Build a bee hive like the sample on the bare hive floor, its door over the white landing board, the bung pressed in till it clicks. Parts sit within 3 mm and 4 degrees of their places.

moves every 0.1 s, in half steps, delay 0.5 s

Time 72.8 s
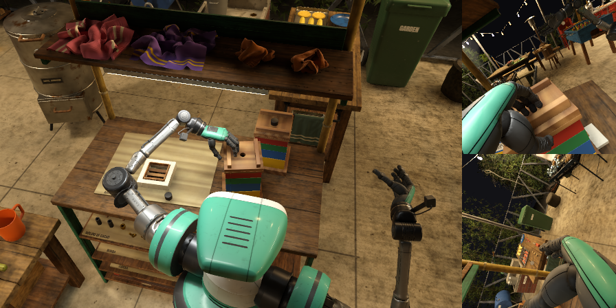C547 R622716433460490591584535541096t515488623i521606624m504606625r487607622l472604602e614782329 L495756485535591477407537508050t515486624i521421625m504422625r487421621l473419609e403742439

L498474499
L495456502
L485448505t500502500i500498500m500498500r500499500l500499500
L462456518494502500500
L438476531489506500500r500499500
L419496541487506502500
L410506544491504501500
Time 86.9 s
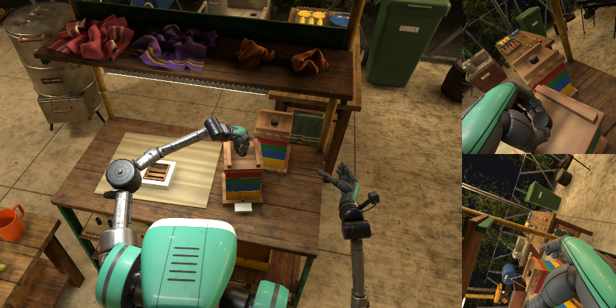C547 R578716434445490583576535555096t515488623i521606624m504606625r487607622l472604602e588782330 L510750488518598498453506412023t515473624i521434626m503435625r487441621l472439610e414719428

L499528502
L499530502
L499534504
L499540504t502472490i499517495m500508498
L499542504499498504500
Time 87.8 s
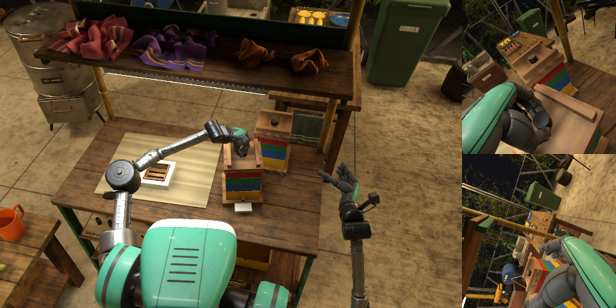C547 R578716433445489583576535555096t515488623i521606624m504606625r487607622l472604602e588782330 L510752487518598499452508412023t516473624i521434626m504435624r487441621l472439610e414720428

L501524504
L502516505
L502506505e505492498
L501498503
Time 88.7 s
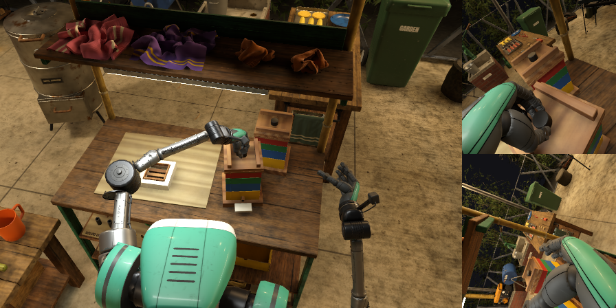C547 R578716433445490583576535555096t515488623i521606624m504606625r487607622l472604602e588782330 L510753487517599499453507412023t517471624i521433626m503435625r487441621l472439610e414720428

Lt500493498i500505499m500502499
Lt500501500i500499500m500499500r500499500l500499500
L501506503t500501500i500499500m500499500r500498500l500498500
Lt500501500i500498500m500498500r500497500l500497500
Lt500501500i500498500m500497500r500497500l500497500
Lt500504500i500495500m500494500r500493500l500493500
Lt499510500i500491499m501488500r500487500l500487500
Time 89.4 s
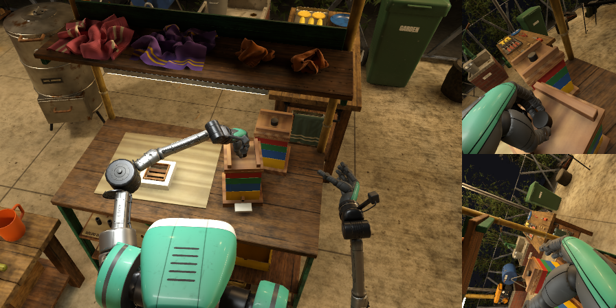C547 R578716434445490583576535555096t515488623i521606624m504606625r487607622l472604602e588782330 L510753488517599499453507412024t516472624i521432626m503434626r487441621l472439610e414719428

Lt499511500i500493499m501489500r500487500l500487500
Lt498510500i500497500m501495500r500491500l500491499
Lt498508500m500501500
Lm500502500
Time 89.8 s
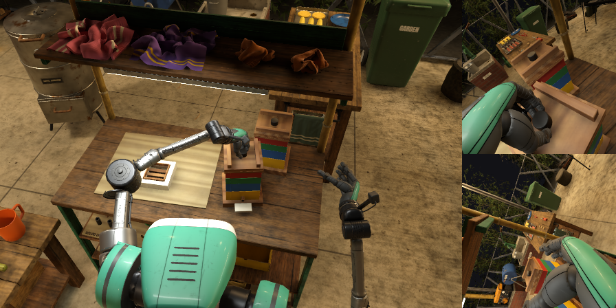C547 R578716434445490583576535555096t515488623i521606624m504606625r487607622l472604602e588782330 L510753488517599499453507412029t516475624i521430626m503432625r487438621l472436610e414719428

L500500500
L500488500
L496474499500502500500t499501501
L484456496499502497500t500498501
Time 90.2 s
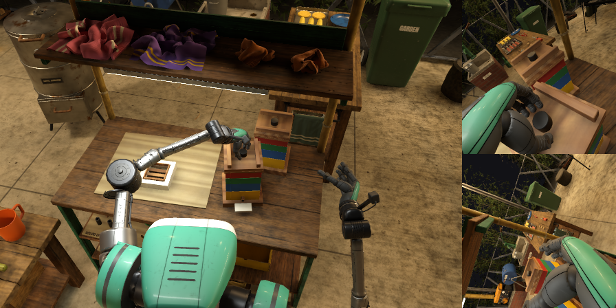C547 R578716434445490583576535555096t515488623i521606624m504606625r487607622l472604602e588782330 L510753488517599499453507412047t516484624i521422625m504421625r487423622l472422609e414719428

L465450496495500492500t501495501
L443454494490500479500t501496500
L423466495486502469500
L408478494481504465500e400532483
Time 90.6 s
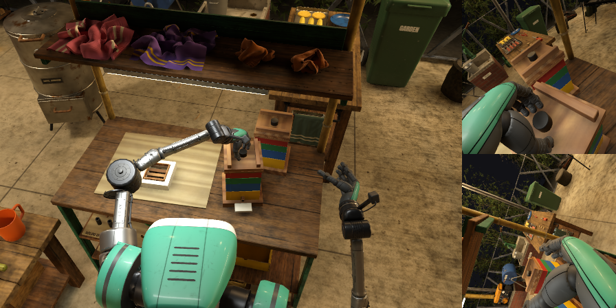C547 R578716434445490583576535555096t515488623i521606624m504606625r487607622l472604602e588782330 L510752488516599499453507412051t514489624i521423626m504423625r487422622l472420609e415719428

L398482495481504465500e397536473
L390484492484502469500e398538465
L383490487486502474500e404540459
L388498487489502483500
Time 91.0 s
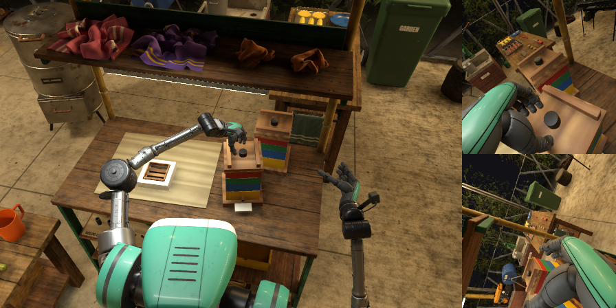C547 R579716434445489583576535555096t515488623i521606624m504606625r487607622l472604602e588782330 L504744487522597496453507412047t515485625i521423626m504423625r487422622l472420609e408718427

L400510487493502491500
L433518492
L465522496
L488516498500500500500
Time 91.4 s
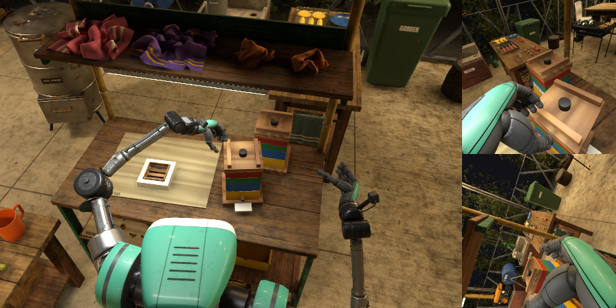C547 R578716434445490583576535555096t515488623i521606624m504606625r487607622l472604602e588782330 L486740485544588484453507412046t515484625i521423626m504423625r487422622l472420609e388725422

hold
hold
hold
hold
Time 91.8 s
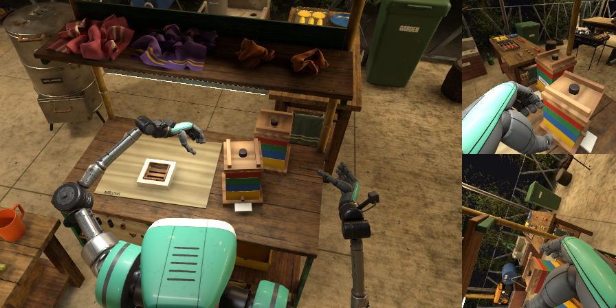C547 R578716434445490583576535555096t515488623i521606624m504606625r487607622l472604602e588782330 L466742482551583479452507412046t515484625i521423626m504423625r487422622l472420609e373732413

hold
hold
hold
hold
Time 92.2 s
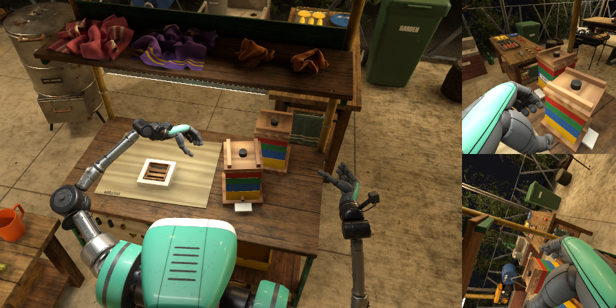C547 R578716434445490583576535555096t515488623i521606624m504606625r487607622l472604602e588782330 L465743482551583479453507412046t515484625i521423626m504423625r487422622l472420609e372733413

hold
hold
hold
hold
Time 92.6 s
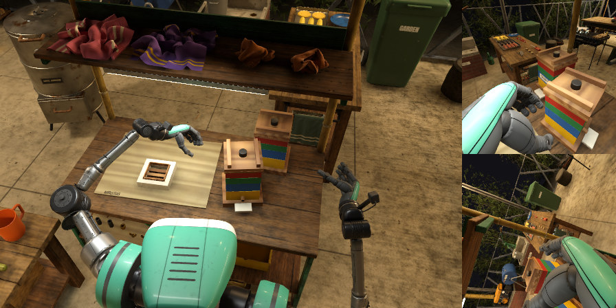C547 R578716434445490583576535555096t515488623i521606624m504606625r487607622l472604602e588782330 L465743482551583479453507412046t515484625i521423626m504423625r487422622l472420609e372733413

hold
hold
hold
hold
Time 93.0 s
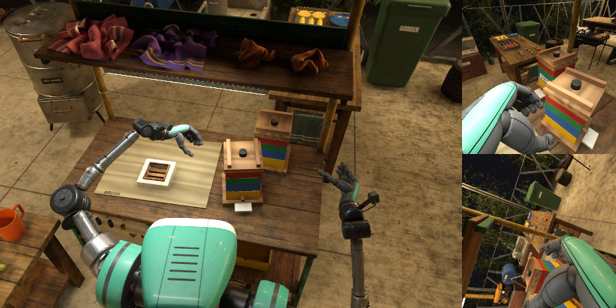C547 R578716434445490583576535555096t515488623i521606624m504606625r487607622l472604602e588782330 L465743482551583479453507412046t515484625i521423626m504423625r487422622l472420609e372733413

done
